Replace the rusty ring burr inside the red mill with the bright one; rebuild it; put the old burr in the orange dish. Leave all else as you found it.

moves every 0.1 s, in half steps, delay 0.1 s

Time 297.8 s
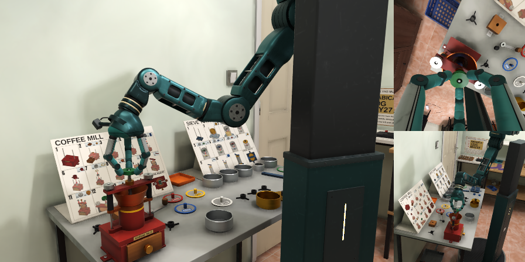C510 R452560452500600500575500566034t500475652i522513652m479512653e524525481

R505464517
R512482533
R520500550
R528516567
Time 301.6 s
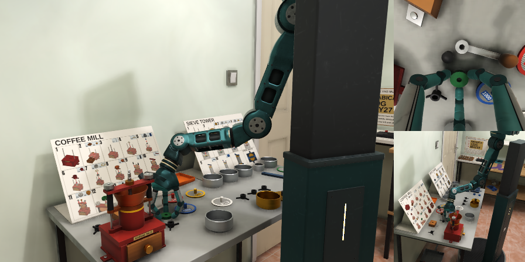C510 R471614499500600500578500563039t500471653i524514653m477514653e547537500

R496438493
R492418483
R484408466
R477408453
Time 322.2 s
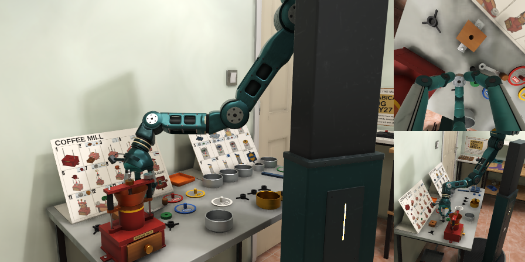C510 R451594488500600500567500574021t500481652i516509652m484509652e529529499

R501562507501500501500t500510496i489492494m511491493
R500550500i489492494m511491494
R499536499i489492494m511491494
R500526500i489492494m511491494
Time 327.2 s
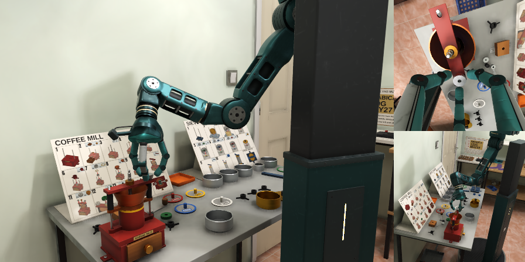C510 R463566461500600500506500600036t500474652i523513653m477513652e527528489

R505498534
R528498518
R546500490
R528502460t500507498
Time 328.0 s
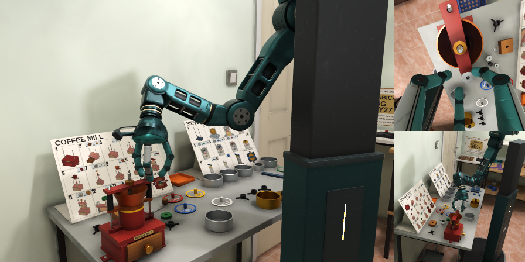C510 R465566457500600500507500600041t500474653i529517654m477513652e528528487

R470498559i498499499
R504498574m509495498
R537500556m512493497
R559504513m505497499
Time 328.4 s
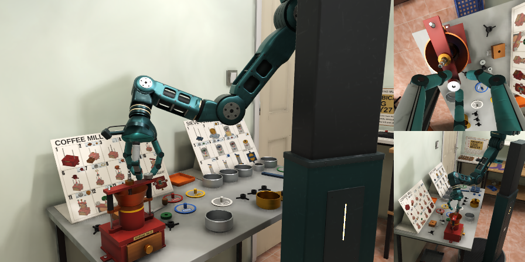C510 R459565464500600500506500600038t500474653i522513652m474515653e523525490

R567506472t500506498m501500500
R545504446t500512496
R500496439t500506498
R455498455t500501500
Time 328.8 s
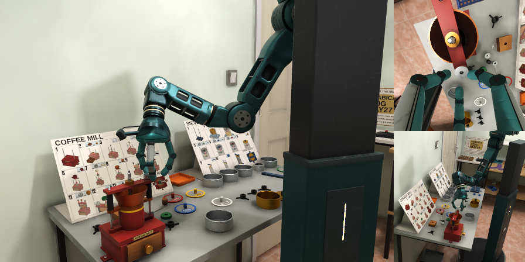C510 R468566463500600500507500600036t500472653i523513652m478512652e531530489

R430502478t500499501i488493497
R439502519i489494497
R469498554i497498499
R505500572i500500501m511494498
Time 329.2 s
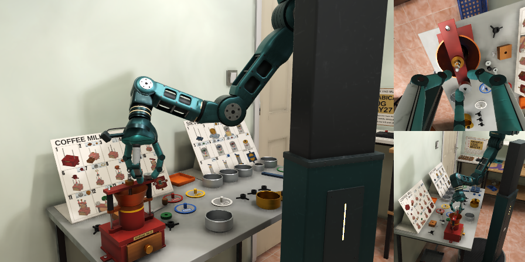C510 R459566457502600500506500600043t500474653i522513652m468519655e523524487

R539500556i502501501m513493497
R559502513m505497499
R567504472m501500499
R543504446t500513497m499501500
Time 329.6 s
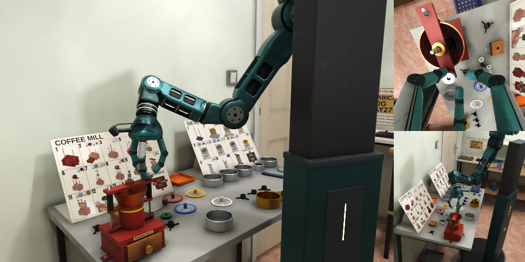C510 R462565467498600498507502600042t500464655i522513652m478513652e528529491

R499498438
R453498453t500501499
R431502480t500499500i488493497
R440502521i489494497
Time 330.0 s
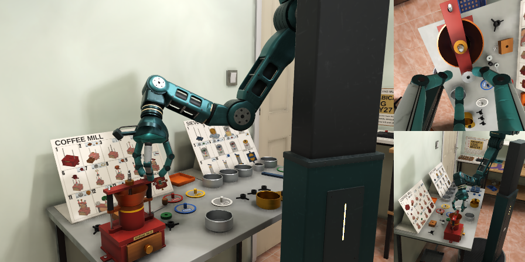C510 R465565457499600500507500600040t500475652i530517654m478513652e528528487

R469500554i497498499
R505500572i501500500m510494498
R538500558m513493497
R559502513m505497498
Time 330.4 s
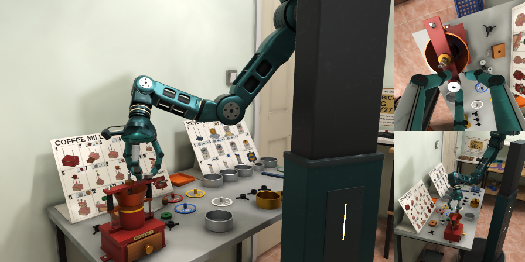C510 R459565464500600500506500600037t500474652i521512652m474515653e523525490

R567504472m501500499
R543502446t500513497m499501500
R499498438m498501501
R455498455t500501500
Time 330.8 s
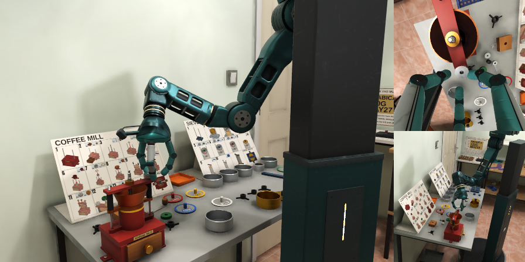C510 R469566462500600500507500600038t500473652i526515653m478512652e531530489

R431502480i488493497
R440502521i489494497
R469500554t500499500i497498499
R504500571m510494498
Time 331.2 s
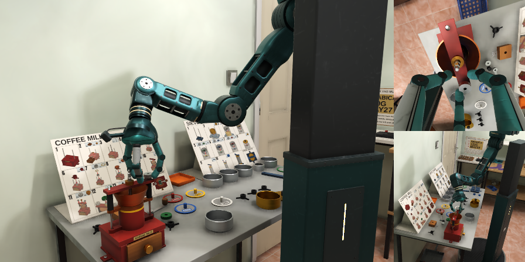C510 R460566457501600500506500600040t500475652i524514652m472516654e523525487

R538500555i502501501m512493497
R559502513m505497499
R567504472m501500500
R544502447t500512497
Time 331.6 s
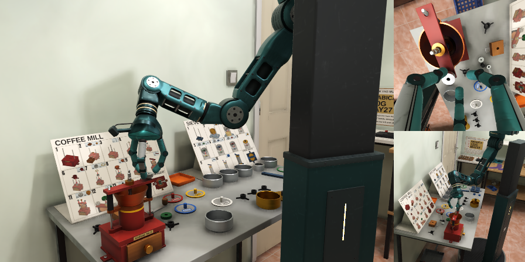C510 R463565466499600499507502600042t500463655i522513652m478512652e528528491

R500498439
R455498455t500501500
R431502477i489493497
R439502519i489494497
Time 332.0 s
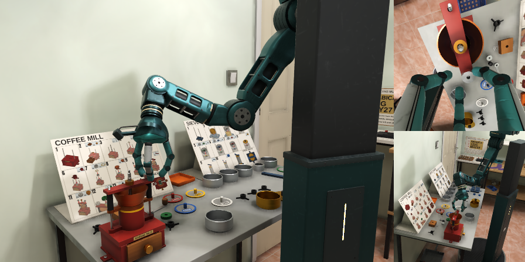C510 R465565458499600500507500600040t500475652i530517655m478513653e528528487

R469500554i497498499
R505500572m510494497
R539500556i502501500m513493496
R559502513m505497498
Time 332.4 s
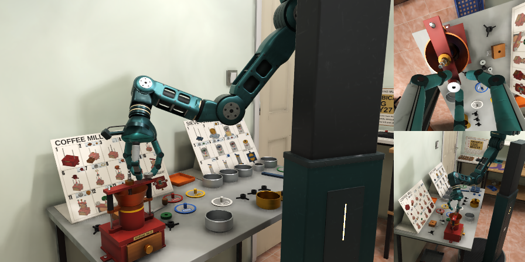C510 R458565462500600500507500600040t500474652i521512652m471517654e523525490

R566504474m501500500
R541502447t500513497
R499498438t500506498m498501501
R455498455t500501500
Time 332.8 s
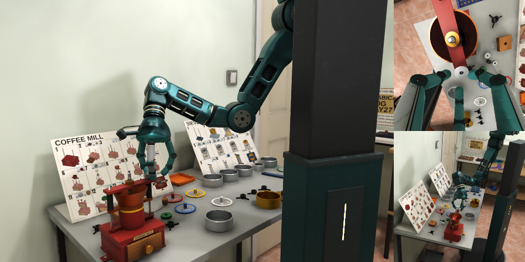C510 R469566462500600500507500600038t500473653i526515653m478512652e531530489

R431502480i488493497
R440502521i489494497
R469500554t500499500i497498500
R505500569i500500501m510494498
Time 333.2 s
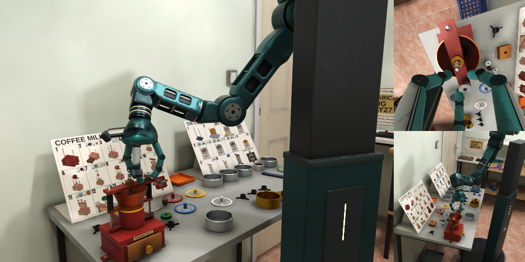C510 R459566457502600500506500600042t500475653i522513652m468518654e523524487

R538500555i502501501m513493497
R559502513m505497498
R564504478m501499500
R528504471t500512497m499501500
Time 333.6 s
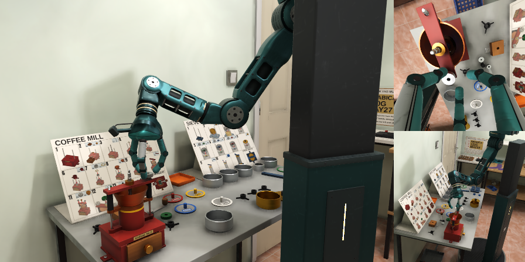C510 R463565466499600499507502600041t500464655i522513653m479512652e528529491

R477498478
R465498489t500501500
R479502495
hold
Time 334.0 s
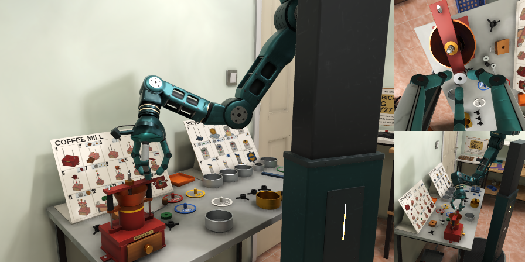C510 R465565462499600500506500600035t500475652i523513653m478513652e527528489

hold
hold
hold
hold
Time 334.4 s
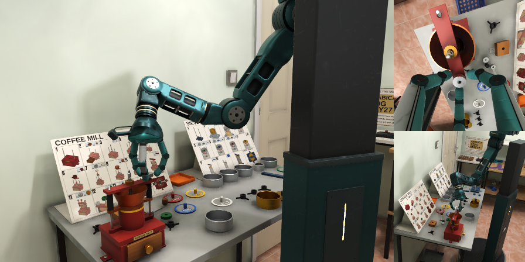C510 R463566461500600500506500600036t500474652i523513653m478513652e527527489

hold
R497500500
hold
hold
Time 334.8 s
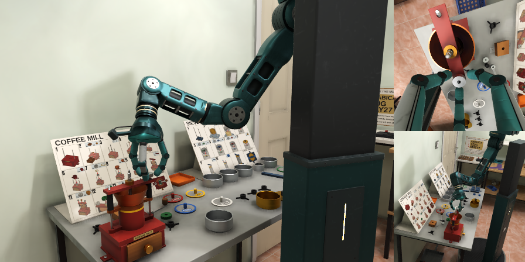C510 R463566461500600500506500600036t500474652i523513653m478513652e527528489

hold
hold
R501500501
hold
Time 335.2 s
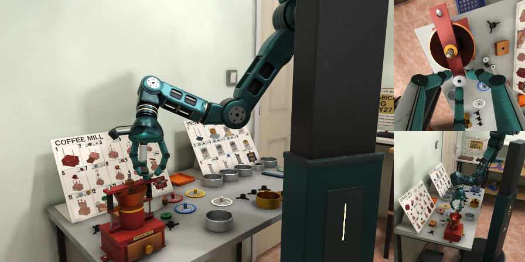C510 R463565462500600500506500600036t500474652i523513653m478513652e527527489

hold
hold
R501498518
R506498533
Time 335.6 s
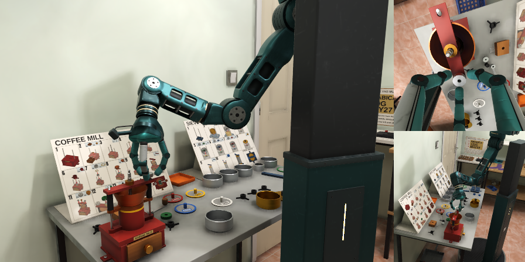C510 R463565462500600500506500600036t500474652i523513653m478513652e527528489

R528500518
R544502491
R528500460t500506498
R492498442
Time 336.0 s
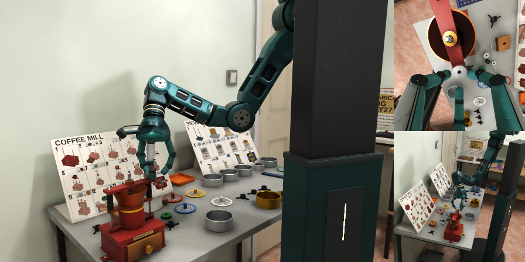C510 R469565463500600500506500600036t500473653i523513653m478513652e531530490

R452500452t500501500
R433502475t500499500i490494497
R443500521i490494497
R469498557i497498499
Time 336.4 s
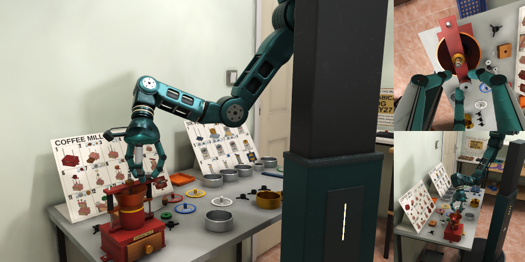C510 R460566456501600500506500600040t500474652i523514653m473516653e525526486

R505498572i500500501m509495498
R538500555m511493497
R561504512i501501500m504498499
R567506472t500508498
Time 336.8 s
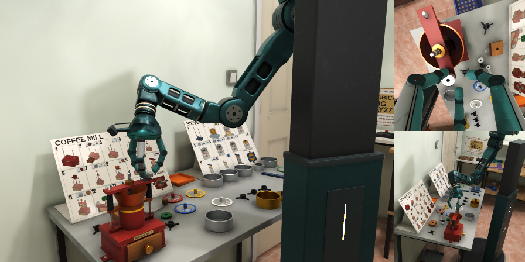C510 R462565467498600498507502600042t500463654i522513653m478513652e526527491

R543504446t500514498m499501501
R497496439t500506499
R455498455t500501500
R431502477t500498500i489493497
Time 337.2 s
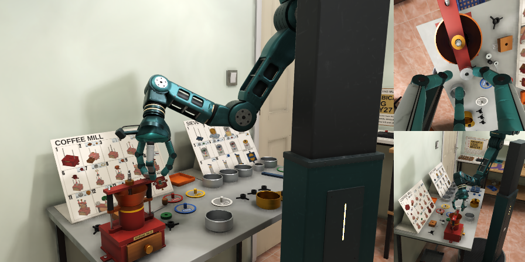C510 R467565459499600500507500600042t500476652i533519655m477513653e530530488

R440502518i489494497
R469498554i497498499
R506500571i500500501m510494497
R539502556i502501501m512493497
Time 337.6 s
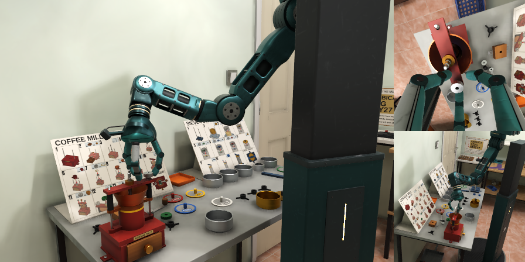C510 R458565463500600500507500600039t500474652i521512652m471517654e522524488

R559502513m505497499
R566504474t500508498m501500500
R541504447t500514497m499501500
R497498439t500506499
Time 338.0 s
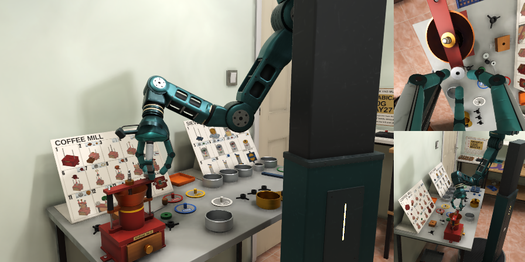C510 R467566464500600499506501600037t500470653i523513653m479512652e531530490

R455498455t500501500
R433502478t500498500i489494497
R440502521t500498500i490494497
R469500554i497498499
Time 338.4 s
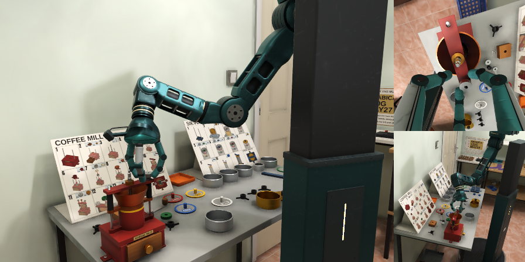C510 R461565457500600500506500600037t500475652i525514653m477513652e525526486

R505498569m509495498
R541500555i501501500m512493497
R561502512m504498499
R567506472t500507499i501501501m501500500
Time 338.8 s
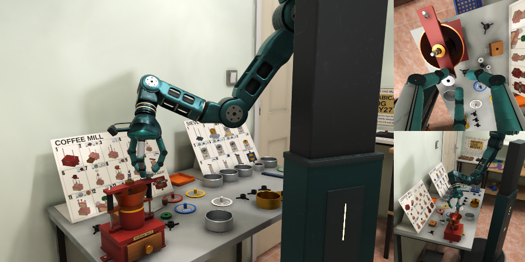C510 R462564467498600498506502600042t500463654i522513652m478513652e526527491

R538504447t500513498
R499498443t500505499
R471498475t500501500i497498499
R464504512t500499500i489493497
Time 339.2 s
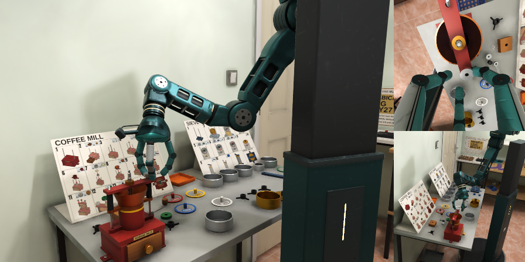C510 R467565459499600500507500600042t500475652i533519655m478513652e530530488

R477504522i488493496
R493498513i496497498
Ri499500500
Ri502501501
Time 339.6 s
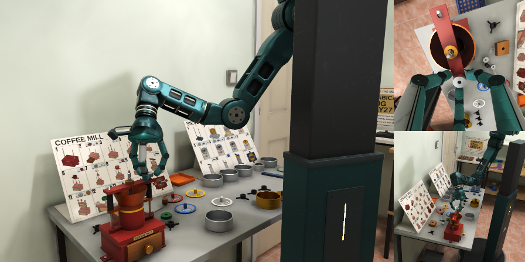C510 R463565461500600500506500600034t500474653i521512651m478513652e527528489

hold
hold
hold
R501500499
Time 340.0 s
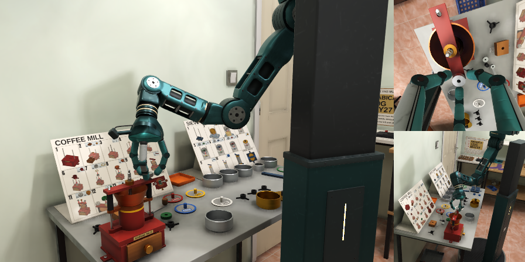C510 R463565462500600500506500600035t500474653i522513652m478513652e527528489

hold
hold
Rt500503500i498499500m502499500
Rt500509500i493496500m507496500
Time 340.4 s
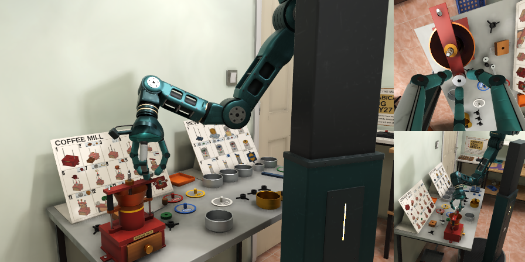C510 R463565462500600500506500600035t500474653i522513652m478513652e527528489

Rt500505500i497498500m503498500
Rt500504498i494497498m506497498
Rt500507496i490494495m509495495
Rt500506498i492495497m507496497
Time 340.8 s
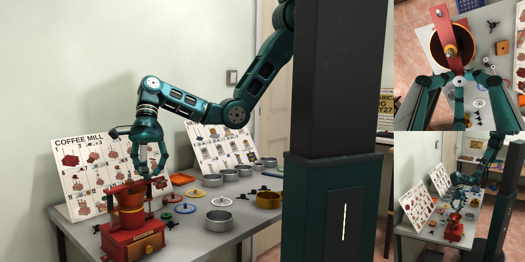C510 R463565462500600500506500600025t500480652i518511652m482510652e527528489

R500496500t500506498i492495496m507496497
R500482500t500506498i492495496m507496497
R501466501i491495496m508495497
R505462506500504500500t500507497
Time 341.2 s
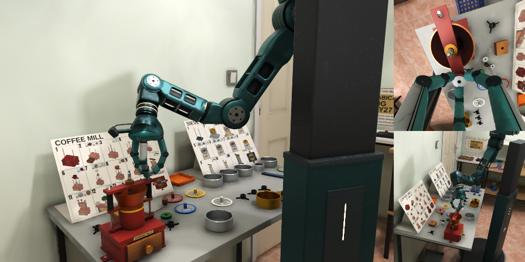C510 R463563462500600500506500600022t500481652i517510652m484509651e527527489

R511468514501510499500
R523482528501518499500
R533498541500526500500
R540514548500528500500
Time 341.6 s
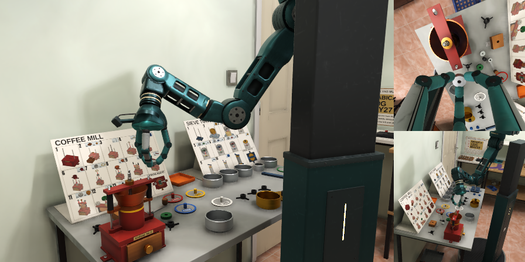C510 R466558464500600500513500599021t500481652i517510652m484509652e527528490

R544526549500524500500
R541546544500516500500
R537566539500508500500
R536584538
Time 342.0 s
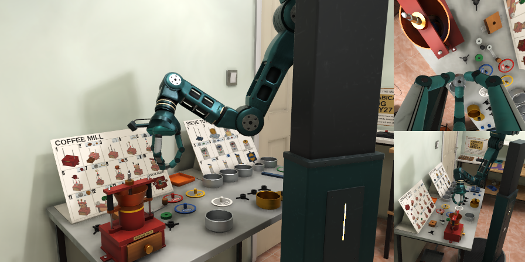C510 R475565475500600500530500595021t500481652i517510652m484509652e539534494

R536596538501496499500
R539600538501490499500
R537600536500484500500t500507497i490494495m510494495
R534600534500484500500t500508496i489493494m511493494
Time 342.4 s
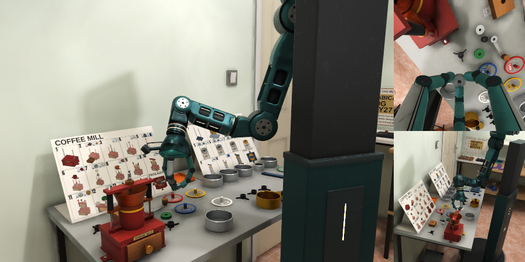C510 R483585483501600500526500597021t500481652i517510652m484509652e551539497

R529596528500484500500t500509496i488493494m512492493
R519588518m511493493
R508576509501494501500m511493494
R503558503m511493494
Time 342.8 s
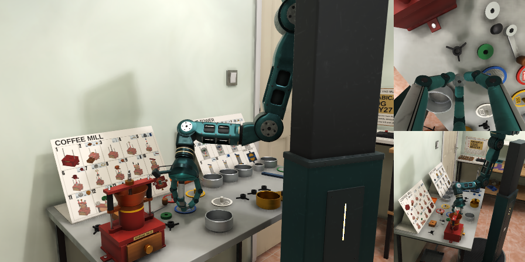C510 R488604488501600500517500599021t500481651i517510652m484509651e556540498

R500544500
R500532500
R501522499t500505498i493495497m507495497
R500510500i493495497m507495497
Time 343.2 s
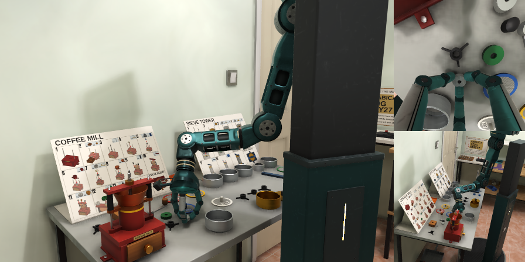C510 R488613488500600501516499599021t500481651i517510652m484509651e555539498

R500504500i493495497m507495497
Ri492495496m507495496
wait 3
Rm507494496
hold
Ri493495496m507494496
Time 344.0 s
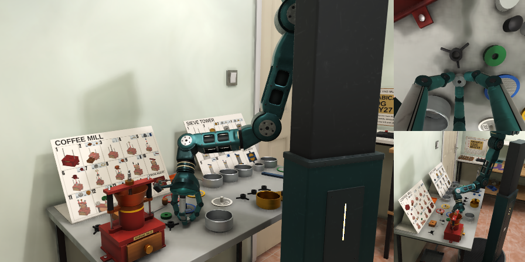C510 R488614488500600500516499599021t500481652i517510652m484509651e554539498

Ri493495497m507494497
Ri493495497m507494497
Ri493495497m507494497
R499500499i492494496m507494496
Ri492494496m507494496
Ri492494496m507494496
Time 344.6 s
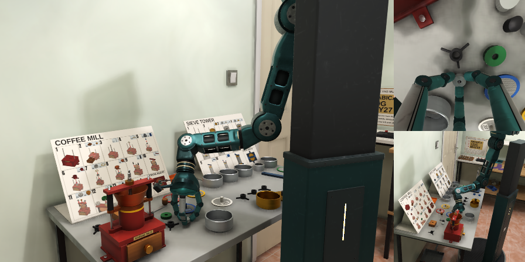C510 R488614488500600500516499599021t500481652i517510652m484509652e554539498

Ri492494496m507494496
Ri492494496m507494496
Ri493494496m507494496
Rt500503499i496497498m504497498
Rt500501500i499500500m501500500
Rt500499500i501500500m499500500
R500502500t500498500i501501500m499501500
Rt500497500i502501500m498501500
Rt500497500i503501500m498501500
R500490500t500493500i506504500m493504500
R500470500
